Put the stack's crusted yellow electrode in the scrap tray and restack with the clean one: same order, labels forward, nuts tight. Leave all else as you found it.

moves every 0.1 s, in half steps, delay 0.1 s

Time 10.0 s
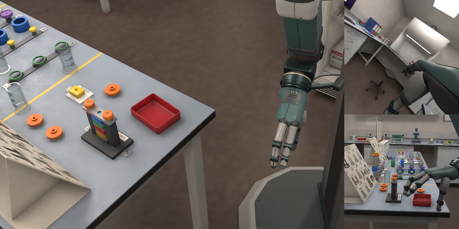C544 R544702423483588455462452421096t515488623i521606624m504606625e545590437

hold
B500500498
B500500492
B500500483
B500500474
R498500502 B500500466
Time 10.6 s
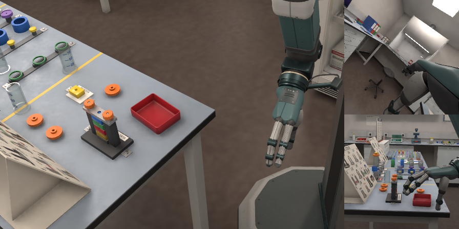C544 R540702425481588456459452423096t515488623i521606624m504606625e542590439

B500500458
B500500451
B500500444
B500500438
B500500433
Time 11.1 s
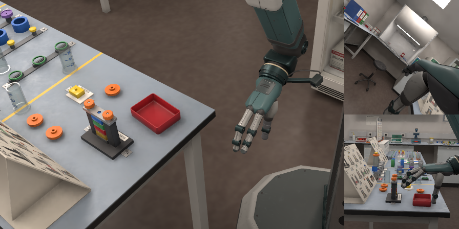C544 R524702437473588460445452432096t515488623i521606624m504606625e529590450

B500500428
B500500423
B500500420
R500500502 B500500418
B500500416
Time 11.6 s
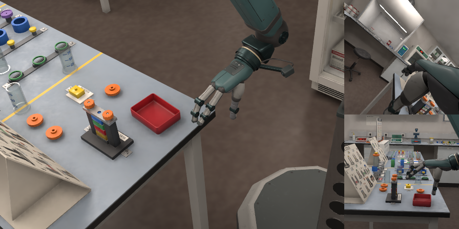C544 R506702460463588469428452450096t515488623i521606624m504606625e513590471

B500500414
B500500415
B500500417
B500500418
B500500420
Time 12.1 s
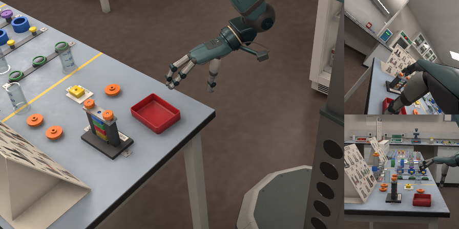C544 R493702490456588482416452475096t515488623i521606624m504606625e504590498

B500500424
B500500429
B500500433
B500500440
B500500446
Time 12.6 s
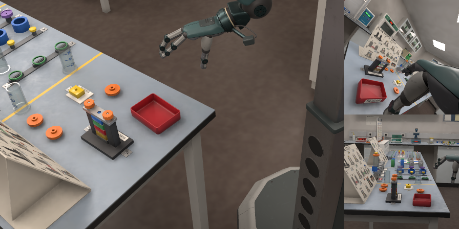C544 R491702516452588494412452497096t515488623i521606624m504606625e503590522

B500500453
B500500460
B500500468
B500500477
B500500485
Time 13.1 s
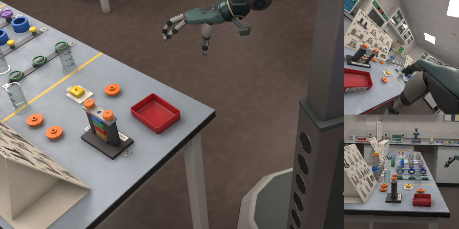C544 R492702531452588501413452509096t515488623i521606624m504606625e505590534

R500500498
B505500502
B513500511
B524500520
B535501529
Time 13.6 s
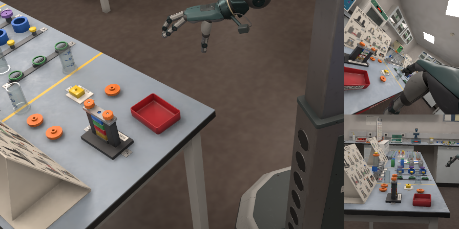C544 R490702533452588500413452508096t515488623i521606624m504606625e503590537

R498500502 B544501537
B551502542
B558503547
B564503551
B567503552
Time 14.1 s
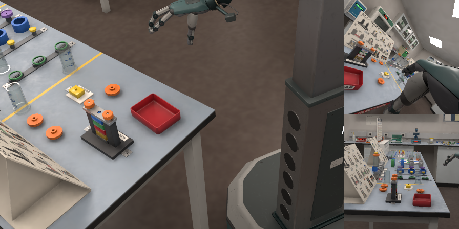C544 R479702543453588492412452493096t515488623i521606624m504606625e491590549

B569503555
B569504556
B568504555
B564503550
B560503545
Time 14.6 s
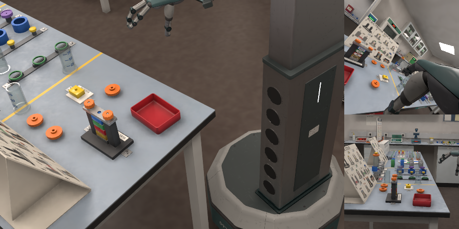C544 R463702553455588483415452476096t515488623i521606624m504606625e474590561

B553502542
B545502536
B536501528
B526501520
B516501512
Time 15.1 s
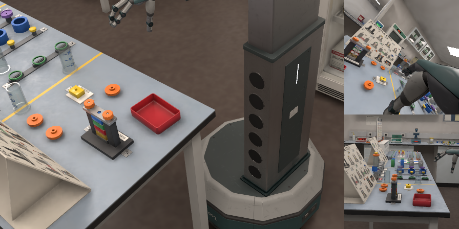C544 R451702558458588477419452466096t515488623i521606624m504606625e462590567

R502498500
hold
hold
hold
hold
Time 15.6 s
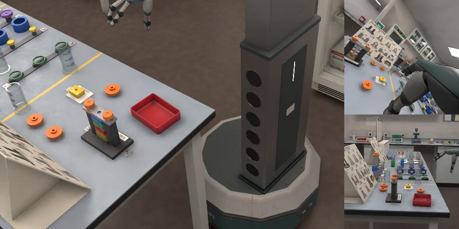C544 R451702558458588477419452465096t515488623i521606624m504606625e461589568

B500500500
Ri499500500m500490500
Ri497500500m500466493
Ri495500500m501446471
Ri495500500m502453457
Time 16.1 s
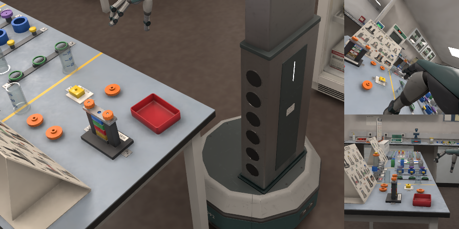C544 R451702558458588477419452465084t515488623i518605624m504568615e461589568

Rm502475463
hold
Rm500498493
Rm500500495
Rm500500496
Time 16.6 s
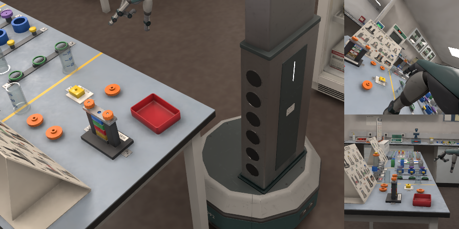C544 R451702558458588477419452465072t515488623i515605624m506544577e461589568

hold
hold
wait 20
R493492485502496496500t500507502i500488502
R483484466505492492500t500512502i500483502
R471474441509488487500t500511501i500485501
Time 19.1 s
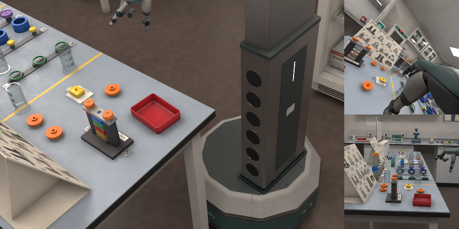C544 R449701555461589478419455463060t515494625i515594626m506544574e462585566

R463468420512484481500t500511500i500489500
R462466404514482477500t500509500i500490500
R465472398516482477500t500510500i500489500
R469482395516482477500t500510500i500491500
R476492393516482479500t500509500
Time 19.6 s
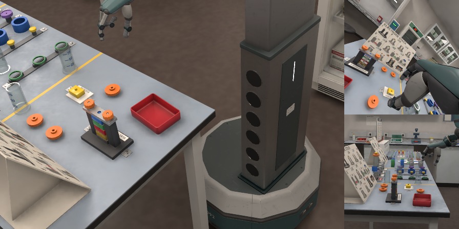C544 R440694531481597485420476445035t515510625i515577626m506543574e473562558

R482496390518482480500t500508500
R486496390518482480500t500502499i500493499
R490496389516482483500t501517497i502480495m500500497
R496498389513482485500t500504499i500496499m500500499
R504502390509484491500t499500500i499508501m500500501
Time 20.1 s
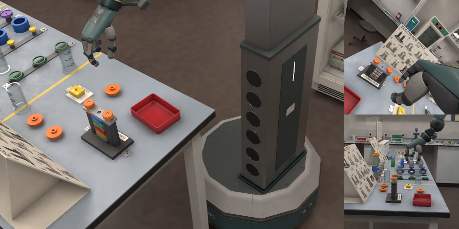C544 R437694505497600497427496432014t516524623i516562623m506543573e479560551

R508504392504484496500
R511512403500486500500t500497501
R514518413498488500500
R512518433498492500500
R508516453498494500500
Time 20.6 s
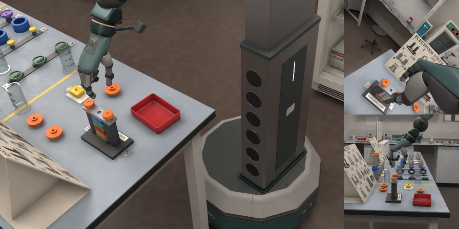C544 R439697480501600501436501423024t515520624i515574625m506543574e485569542

R507510472498496502500
R505506484
hold
R502502498500500500500
hold
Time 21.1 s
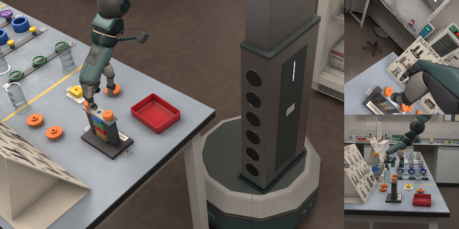C544 R440699474500600500438500421024t515520625i515574625m506543574e486574539

hold
hold
R500514504491518491500
R499528508482536482500
R499534510478542478500
R499532508474544480500
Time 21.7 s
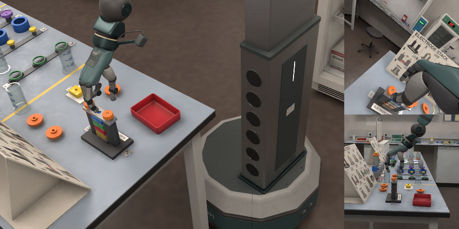C544 R441704475510599489423500436024t515520625i515574625m506543574e485578539

R499530508472542481500
R499528508469542483500
R499526508465540485500
R499524510463538487500t500507500i500495500
R501520508461534488500
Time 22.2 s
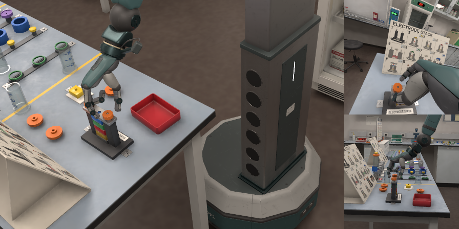C544 R441711475514588456405500469022t515521625i515573625m506543574e483586539

R503516508461530490500t500506500
R501510506474518494500t500505500i500495500
Rt500505500
Rt500502500i500495500
R500500500500500500500t500499500i500495500
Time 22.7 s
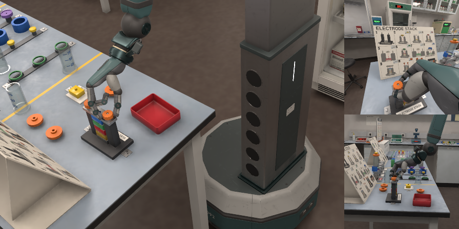C544 R441712476511578438402500483013t515527625i515566626m506543574e483591539

Rt500510497i501492498m500500499
R500500500502498500500t502528490i504476491m500500497
R500498496520486506500t505541480i507463481
R499494494537472509500t505544477i508460477m500500497
R499494492543462514500i508460477m500500497
R499494492541458516500m500500497
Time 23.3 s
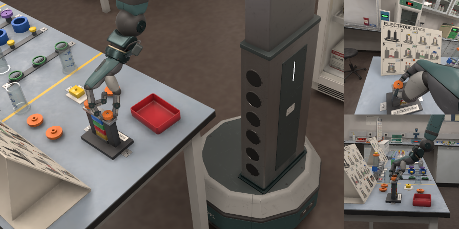C544 R441712475514590458406499466009t516530624i515564625m506544570e483587539

R501496492539456518500m500500497
R501496492534454519500m500500497
R501496492532452521500
R503498492528452523500m500500497
R505498492524452524500
